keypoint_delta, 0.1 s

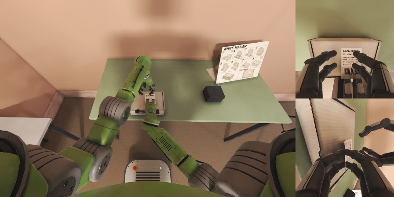R 17 700 409, 1 58 82, 1 -82 58, 0, tips 19 -5 146, 18 5 146, -18 5 146, -18 -5 146. L -11 673 491, 6 100 -1, 100 -6 0, 40, tips 18 28 146, 18 -28 147, -18 -28 146, -18 28 147. Base. Head 0 57. Camera 808, 0 84 54, 100 0 0

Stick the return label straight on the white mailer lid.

R501506499499501500499501500t500514493i500479488m500479488r500520489 L522504497491504501482498501t500500500i500500500m500500500r500500500 B500500500
